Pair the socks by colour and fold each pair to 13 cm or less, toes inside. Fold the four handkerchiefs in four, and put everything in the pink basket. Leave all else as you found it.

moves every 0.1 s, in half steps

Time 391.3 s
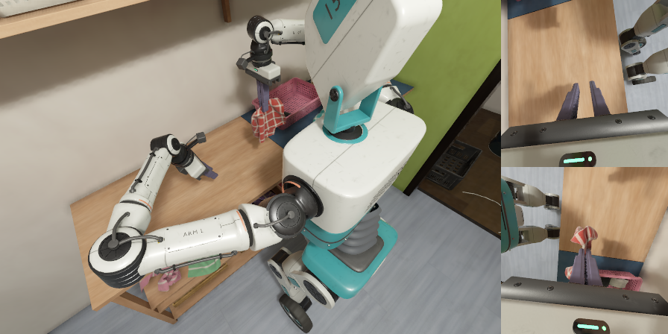C549 R502622428500600500439500579003e570573453 L450659385525589537563514424024e435594285

hold
hold
hold
hold
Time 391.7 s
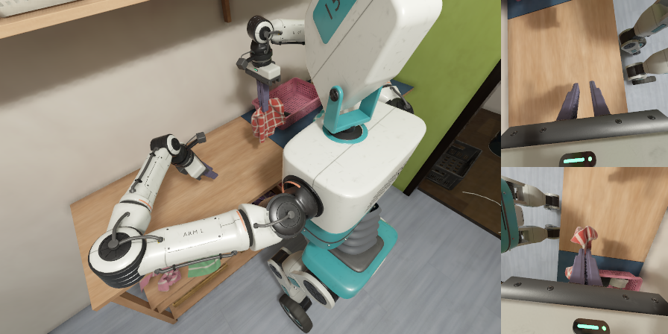C549 R502622428500600500439500579003e570573453 L450659385525589537563514424024e435594285

hold
L504496504495490490500
L508492508491480479500
L509492511489476477500
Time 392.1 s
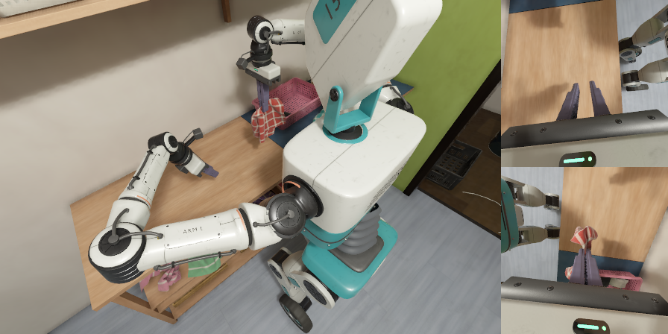C549 R502622428500600500439500579003e570573453 L451658386530588536571504430024e435594286

L510492509489476477503
L510490509489476477500e499486516
L510490509489478475500e499488516
L511490511489478475500e497496516
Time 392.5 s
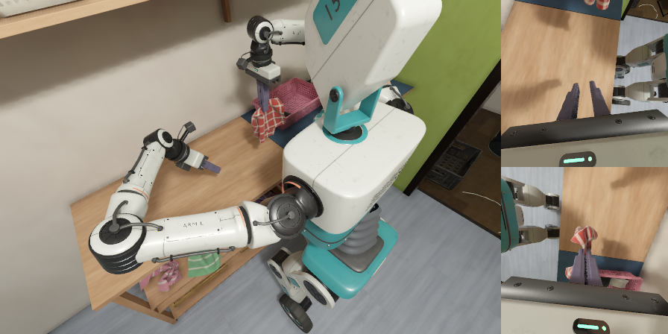C549 R502622428500600500439500579003e570573453 L453656388539585534582485444027e434592290

L511492511489476477500
L509492511489476477500
L509492511489476477500
L512494509489478477500
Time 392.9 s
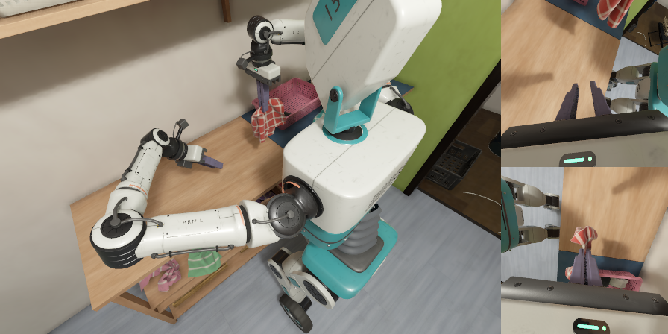C549 R502622428500600500439500579003e570573453 L456654390547581535586466462027e434592292

L512494509489478477500e496512504
L511492511489476477500e496514502
L511492511489476475500
L511494511489478475500
